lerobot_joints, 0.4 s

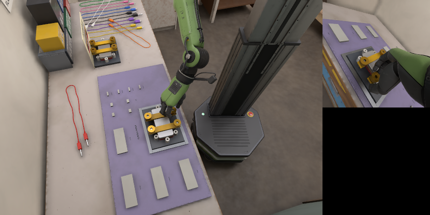R joints -39 49 104 -49 84, 272 -463 70, 0 1 -100, 68 -73 -1, 36, tips 15 21 124, 24 72 125, 6 72 126, -10 40 66. Torso joints 921. Base. Camera 651 -512 728, -51 0 -86, 0 100 1
{"j1.pos": -38.7, "j2.pos": 49.3, "j3.pos": 103.8, "j4.pos": -48.6, "j5.pos": 84.5, "grip.pos": 38, "thumb_x.pos": 15.1, "thumb_y.pos": 21.3, "thumb_z.pos": 124.0, "index_x.pos": 23.7, "index_y.pos": 72.4, "index_z.pos": 125.2, "middle_x.pos": 6.0, "middle_y.pos": 72.3, "middle_z.pos": 125.5, "ring_x.pos": -9.9, "ring_y.pos": 40.1, "ring_z.pos": 65.9, "t1.pos": 921.5, "forward.pos": 0.0, "left.pos": 0.0, "turn_left.pos": 0.0}

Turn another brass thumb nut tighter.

{"j1.pos": -38.7, "j2.pos": 49.3, "j3.pos": 103.8, "j4.pos": -48.7, "j5.pos": 84.6, "grip.pos": 29, "thumb_x.pos": 15.1, "thumb_y.pos": 24.8, "thumb_z.pos": 124.0, "index_x.pos": 23.7, "index_y.pos": 68.9, "index_z.pos": 125.1, "middle_x.pos": 6.0, "middle_y.pos": 67.3, "middle_z.pos": 125.5, "ring_x.pos": -9.8, "ring_y.pos": 40.1, "ring_z.pos": 66.0, "t1.pos": 921.5, "forward.pos": 0.0, "left.pos": 0.0, "turn_left.pos": 0.0}
